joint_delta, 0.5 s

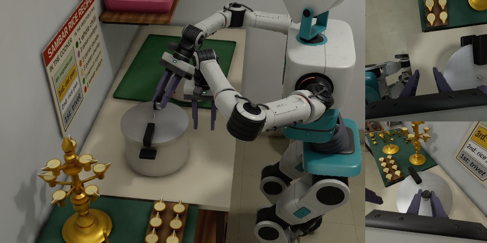R joints 94 5 -82 78 -100 61 20, 561 161 241, 37 52 -77, 82 -57 0, 28. L joints 115 53 -100 116 -72 93 -23, 390 220 208, 0 0 -100, 100 8 0, 46. Torso joints 299. Base. Camera 176 1420 1190, 18 -76 -62, -98 -21 -3

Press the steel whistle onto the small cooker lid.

R484450492420494477468472 B500500500
